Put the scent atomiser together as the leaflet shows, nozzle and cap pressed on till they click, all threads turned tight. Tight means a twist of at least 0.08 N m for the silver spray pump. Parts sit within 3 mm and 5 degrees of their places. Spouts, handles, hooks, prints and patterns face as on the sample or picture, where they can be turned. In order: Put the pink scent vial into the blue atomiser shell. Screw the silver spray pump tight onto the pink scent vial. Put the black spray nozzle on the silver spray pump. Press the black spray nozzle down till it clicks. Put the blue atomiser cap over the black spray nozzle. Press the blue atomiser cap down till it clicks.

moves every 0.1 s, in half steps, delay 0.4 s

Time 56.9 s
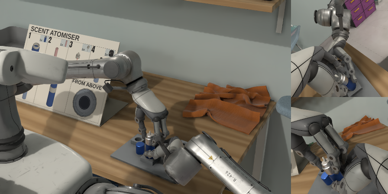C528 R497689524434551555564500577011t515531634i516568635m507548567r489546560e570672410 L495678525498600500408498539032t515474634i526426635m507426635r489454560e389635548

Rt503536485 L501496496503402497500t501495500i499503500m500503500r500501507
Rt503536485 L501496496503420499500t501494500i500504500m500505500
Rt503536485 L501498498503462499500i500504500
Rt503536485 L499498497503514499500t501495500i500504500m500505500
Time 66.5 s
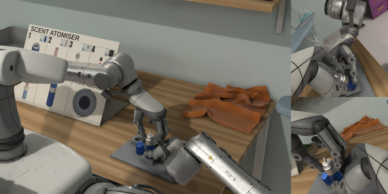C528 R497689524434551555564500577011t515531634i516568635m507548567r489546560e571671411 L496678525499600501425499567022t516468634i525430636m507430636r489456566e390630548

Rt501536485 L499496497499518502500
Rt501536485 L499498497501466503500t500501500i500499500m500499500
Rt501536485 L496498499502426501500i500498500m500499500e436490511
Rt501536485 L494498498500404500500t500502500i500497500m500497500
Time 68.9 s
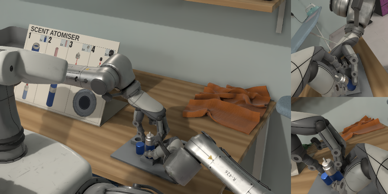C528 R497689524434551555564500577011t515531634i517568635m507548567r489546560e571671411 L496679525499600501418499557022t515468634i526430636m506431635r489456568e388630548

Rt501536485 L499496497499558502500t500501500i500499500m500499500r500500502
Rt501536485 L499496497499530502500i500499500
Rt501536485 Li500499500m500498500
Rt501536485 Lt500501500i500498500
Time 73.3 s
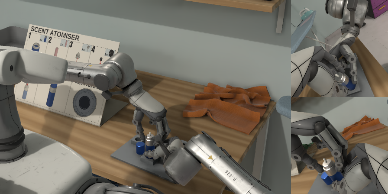C528 R497689524434551555564500577011t515531634i517568635m507548567r489546560e571671411 L495679524498600500401498513032t515473634i526425636m507425635r489456568e385630548

Rt502536485 L501498498503430499500i500505500
Rt502536485 L501498498503478499500t501495500i499504500m500505500
Rt502536485 L498498499502528501500t500501500i499499500m500505500
Rt502536485 L496498501500568500500t500497499i499501499m500501499
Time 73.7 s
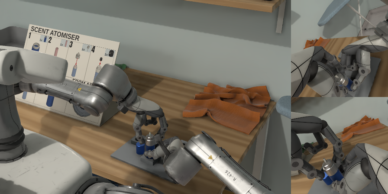C528 R497689524434551555564500577011t515531634i517568635m507548567r489546560e571671411 L496679524500600500414499450028t515472634i526428635m507427635r489456571e392637547

Rt502536485 L498498499500596500500t501493498i500503499m500502498r500500498
Rt502536484 L498498499500606500500t501487497i500506499m500503498r500500497
Rt502536484 L498498499498604499500t501489497m500504499r500500497
Rt502536484 L499498502498604499500t500490498i499507499r500500497
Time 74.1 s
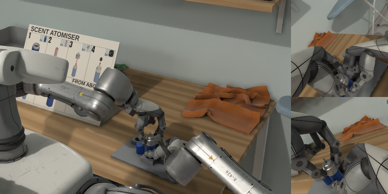C528 R497689524434551555564500577011t515531634i517568635m507548567r489546560e571671411 L496679524500600500408500461025t515471634i525429635m507431636r489456571e389637547

Rt502536484 L500498500498604499500t500491498r500500497
Rt502536484 L501498498498606499500t500491498i498508498r500500497
Rt503537484i505469486 L499498496498606499500t500492498i499509497m500501500r500499497
Rt503538484 L499498496499596502500t500493498m500499500r500499497
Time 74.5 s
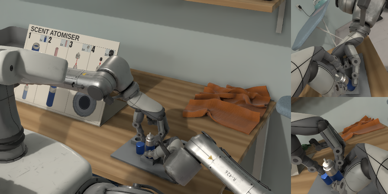C528 R497689524434551555564500577011t515531634i518567635m507548567r489546560e571671411 L496679525499600501411499546021t516467634i526428636m507433634r489456567e386630548

Rt503537484 L499498497499578502500t499494499i499508498r500499497
Rt503538484 L499498497500550500500t500492498r500499497
Rt503538484 Lt499493498i499506498m500501499
Rt503538484 L496498499502504501500t499493498r500499498
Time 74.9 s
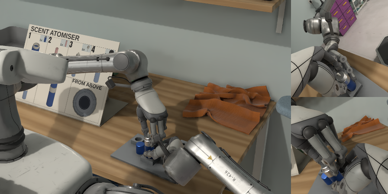C528 R497689524434550555564500577011t515530634i517567635m507548567r489546560e570672411 L496679524500600500465500594021t516468634i526429635m507434634r489455563e402633546

Rt503538484 Lt499492498m500502499r500499499
Rt503538484 Lt500490498i500507499m500502500
Rt503538484 L498498499500506500500t500485496i499509498m500505499
Rt503538484 L498498499500512500500t500484495i499510497m500506498
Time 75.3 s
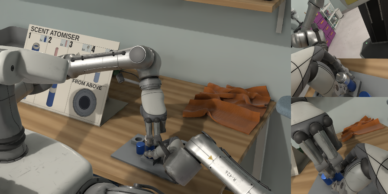C528 R497689524434551555564500577011t515530634i517567635m507548567r489546560e571671411 L496679524501600500480500598021t515469634i525429635m507433634r489454561e408634545

Rt503538484 L498498499500516500500t500483495i499512497m500507498
Rt503538484 L498498499500518500500t500483495
Rt503538484 L499498497500514500500t500483495
Rt503538484i506470487 L498498499502508501500t500483495
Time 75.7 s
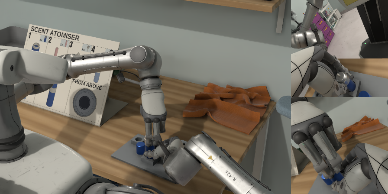C528 R497689524434551555564500577011t515530634i517567635m507548567r489546560e571671411 L496679524500600500484500599020t516468634i526429635m507434634r489454560e409634545

Rt503538484 L496498499t500483495
Rt503538484 Lt500483495
Rt503536485i506471487 Lt500483495i498511497
Rt501518495i503486496 Lt500492498i499505499m500503499
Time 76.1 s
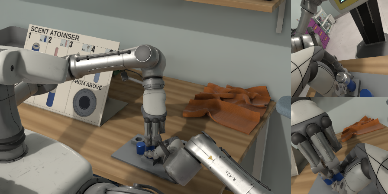C528 R497689524434551555564500577011t515530634i517567635m507548567r489546560e570672411 L496679524500600500493500600020t516468634i526430636m507434634r489454560e412634544

Rt500499500i500500501 Lt500501500i501500500m500499500
Ri500501500 Li500499500
hold
Rt500500499i500500499 L498498499500500500500t500501500i500499500m500498500
Ri500501500 Li500499500m500498500
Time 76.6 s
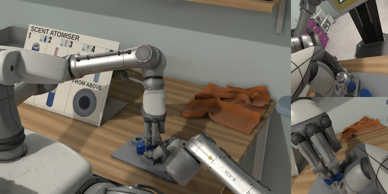C528 R497689524434551556564500577012t515530634i517567635m507548567r489546560e570672411 L496679524500600500493500600020t515468634i526429636m507434634r489454560e412634544

Rt500496500i500505500m500500501r500499501 Lt499505499i500495499m500493500r500501501
Rt499495500i499509500m500499506r500498505 Lt499506500i500495500m500492501r500502505
Rt499496500m500500507r500498508 Lt499504500i499496500m500493501r500503507
Rt500499500i500503500m500501508r500498508 Lr500502507
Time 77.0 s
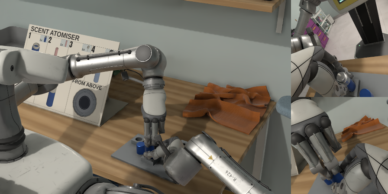C528 R497689524434551555564500577015t515527634i517570635m507548567r489546560e571671411 L496679524500600500493500600025t515471634i526427636m507432634r489454560e412634544

Rm499500506r500499506 Li499500500m500498500r500501506
Rm499499505 Lr500500504
Rt500501500m500500502r500500502
Rm500500502
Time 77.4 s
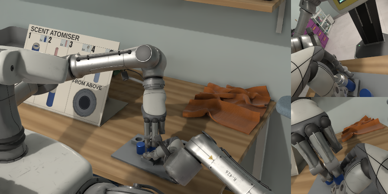C528 R497689524434551555564500577023t514523634i516577635m507548575r489543568e571671411 L496678524500600500494500600036t514475634i525423636m507424635r489457568e412634544

Rt500498500i500502500m500500502 Lr500500501
R505492493t499495500i500506500 L498486499
R516484485t499492500i500509500 L498466499i500501500
R526478475t498490500i499510500 L498454499500492500500t501496500i500505500m500504500
R532474471500498500500t499493500 L499450502500480500500t501495500i500506500m500505500e490468505
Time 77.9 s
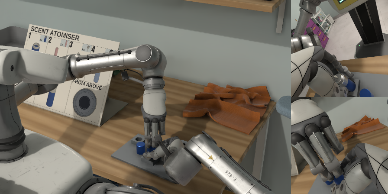C528 R497689523434551555564500577023t514524634i517578635m507547580r489543571e571671411 L496678524500600500494500600036t514475634i525423636m507423635r489457571e412634544

R536470470 L503460516500470500500i500506500
R539466467 L510476531500466500500t501496500m500504500
R548462460 L511494536500464500500i500503499m500501499r500500499
R557456453 L509504529500464500500t501491498i500505499m500504499r500499497
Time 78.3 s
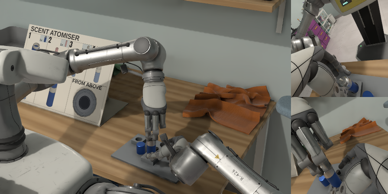C528 R502685519433551555564500577037t513514634i516588635m507547580r489543571e574665405 L496670525500600500486500599030t515472634i525427636m507426635r489457571e411629544

R558452451 L506514519501464498500t500499500i501500500m500501500r500499500
R556452452 L505522517501462498500t500496499i500502500m500502500r501500500
R544462461 L503534514501462498500t499504501i500498500m500499501r500501502
R529474472 L502544511501464498500e468516506
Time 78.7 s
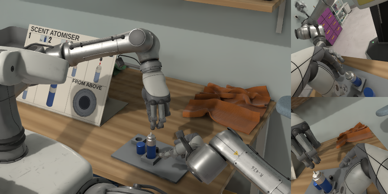C528 R515676509433551555564500577039t512513634i516589635m507547580r489543571e579652392 L499668532499600500458500591018t516466633i525433635m507430634r489456570e407627545

R515486486 L499556508501464498500
L499562504501466498500
R498498499 L497558501501468498500
L498546499501472498500
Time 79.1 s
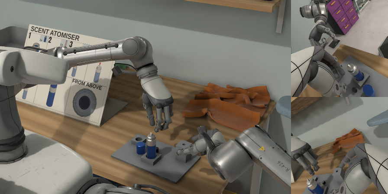C528 R524669502433551555563500577039t512513634i516589635m507547580r489543571e581637378 L500676535500600500434500575021t516468634i525431635m507430635r489457571e401630547

L496528499501480498500
L496510499
hold
hold
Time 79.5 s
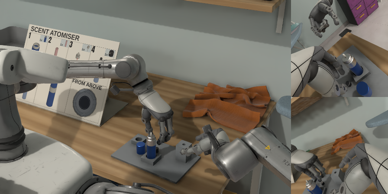C528 R524668501433551555563500577039t512513634i516589635m507547580r489543571e581635377 L501687535500600500420500560022t515469634i525431635m507430635r489457571e395636547

L498506499
L496514501
L496518501499500502500
L498516499t500498500m500502500
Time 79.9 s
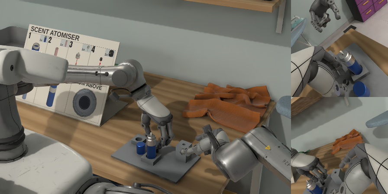C528 R524668501433551555563500577039t512513634i516589635m507547580r489543571e581635377 L501689535500600500417500557022t515469634i525431635m507430635r489457571e394636547

L498514499t501495500i500504500m500505500
L496510499
L496504499t501496500m500505500
Lt501496500i500504500m500505500
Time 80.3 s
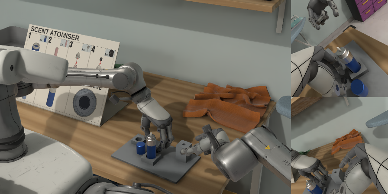C528 R524668501433551554563500577039t512513634i516589635m507547580r489543571e581636377 L500693535499600500418499557021t516468634i525431635m507431635r489457571e394638547

Li500504500m500505500
Lt501496500i500504500m500505500
Lt500501500i500504500m500501500
Lt500499500i500501500m500501499
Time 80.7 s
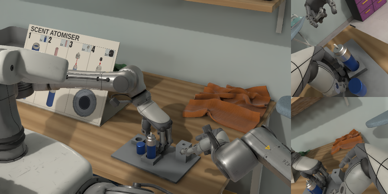C528 R524668501433551554563500577039t512513634i516589635m507547580r489543571e581636377 L500694535499600500418499557010t516462634i525436635m507437636r489457571e394639547

Lt501495498i500501499m500503498r500500499
Lt501489497i499502499m500505498r500500497
L498496499t501490497
L498482499501496498500t501492498i499503499r500500497e499484502
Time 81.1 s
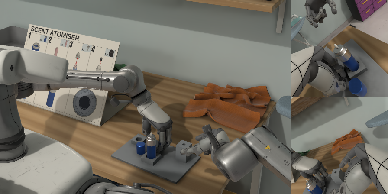C528 R524668501433551555563500577039t512513634i516589635m507547580r489543571e581636377 L500694535499600500418499557008t516463635i526439635m507439636r489457571e394639547

L498464499501490498500t500493498i499505498r500500497
L498444499500482500500t500493498r500500497
L499430497500474500500t500493498r500500497
L497422497500470500500t500492498r500499497
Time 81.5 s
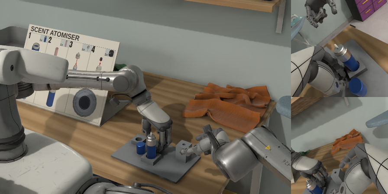C528 R524668501433551554563500577039t512513634i516589635m507547580r489543571e581636377 L500693536500600500417500556006t517461634i525437635m507440636r489457568e393638547

L494422492500468500500t501490497m500505498r500499497
L494432487500468500500t501489497r500499497
L492446482498468499500t501489497
L489464477498468499500t501490497r500499498
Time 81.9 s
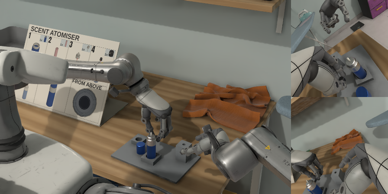C528 R524668501433551554563500577039t512513634i516589635m507547580r489543571e581636377 L500679535500600500408499540006t517461634i525438635m507440635r489457565e390629548

L487478470500468500500t500490496i499505498m499505497
L486490463500472500500t500490496r500498499e492488499
L484500460500478500500t500490496e494494500
L487508472500482500500t500490497
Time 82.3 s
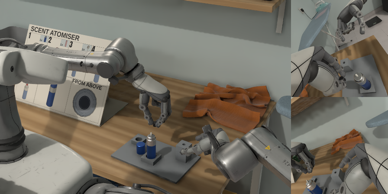C528 R524668501433551554563500577039t512513634i516589635m507547580r489543571e581636377 L499667531500600500401500513005t517460634i526438635m507440636r489455561e387621548

L492514487500486500500t500491497
L498510495t500491497
L499504497t500490497
Lt500490497
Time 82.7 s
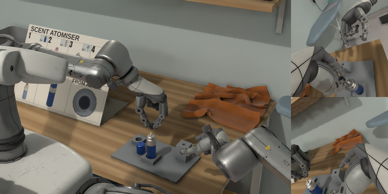C528 R524668501433551554563500577039t512513634i516589635m507547580r489543571e581636377 L496667524500600500400500498005t517460634i526438635m506440635r489454561e385620547

Lt500490497
Lt500490497
L497500501t500490497
L497502503498500499500t500490497
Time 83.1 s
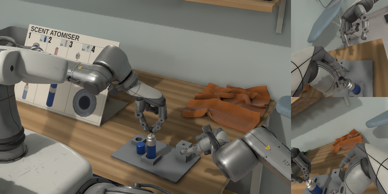C528 R524668501433551554563500577039t512513634i516589635m507547580r489543571e581636377 L496668524500600500400500495005t517460634i526438635m506440635r489454561e385621548

L496502501t500490497
L496502499t500490497m500504499
Lt500490497
L498500499t500490497
Lt500491497
Lt499491497
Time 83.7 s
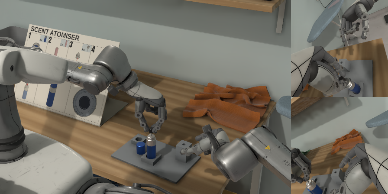C528 R524668501433551554563500577039t512513634i516589635m507547580r489543571e581636377 L496669524500600499400500495005t517460634i526438635m506440635r489454561e385622548

Lt499491497
Lt499491497
Lt499493498i499504499m500503498
Lt500498500i500501500m500501500
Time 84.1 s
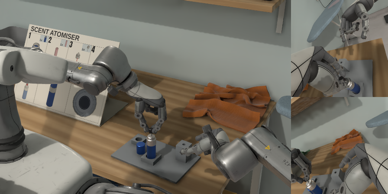C528 R524668501433551555563500577039t512513634i516589635m507547580r489543571e581636377 L496669524500600499400500495005t517460634i526438635m506440635r489454561e385622548

Lt500501500i500499500m500499500
hold
Li500499500m500499500
Lt500501500i500499500m500499500
Lt500503500i500496500m500497500
Lt499508500i500492500m500490500r500501503
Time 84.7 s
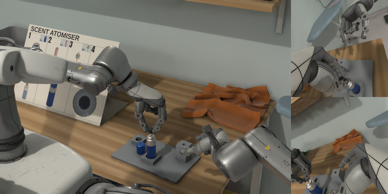C528 R524668501433551554563500577039t512513634i516589635m507547580r489543571e581636377 L496669524500600499400500495008t516462634i526437635m506439636r489454561e385622548

Lt499508500i500492500m500489500r500502506
Lt499505500m500493500r500503507
Li500499500r500502507
hold
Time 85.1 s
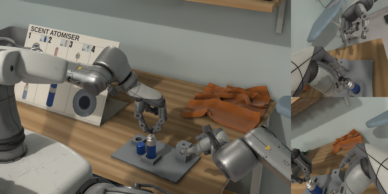C528 R524668501433551554563500577039t512513634i516589635m507547580r489543571e581636377 L496669524500600499400500495012t516464634i526435635m506437636r489454561e385622548

Lt500502500i500499500m500498499r500500503
L498488499t499503500i500497500m500497499
L498478499m500497500r500500501
L496472499
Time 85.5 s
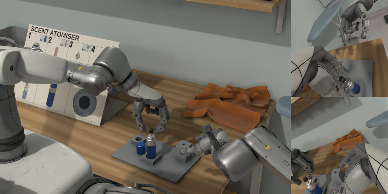C528 R524668501433551554563500577039t512513634i516589635m507547580r489543571e581636377 L496669524500600499400500495026t515470634i526428635m506428636r489457570e385622548

L496474499
L498484499
hold
L498498499
